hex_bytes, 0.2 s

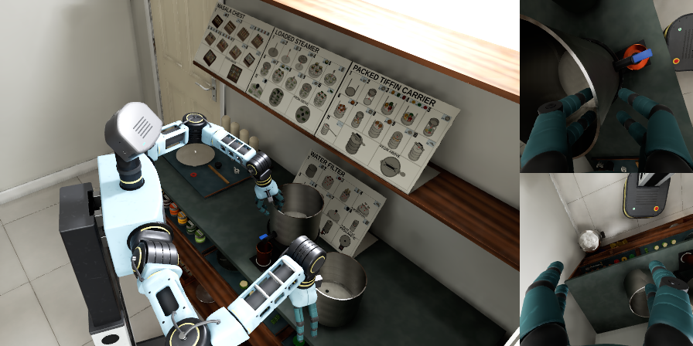R 135 928 604, 0 100 0, -34 0 94, 112, tips 19 -66 131, 19 66 131, -19 66 131, -19 -66 131. L 95 1084 1157, 27 96 3, -94 27 -21, 30, tips 18 24 131, 19 -23 131, -19 -23 131, -19 23 132. Base. Camera 1317, 3 62 78, 100 -5 0

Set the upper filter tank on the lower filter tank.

8008008008008008000008008008008008008008008008008008008007E47B06467F87936EFBA7800800800800800800800800800800800800800800800
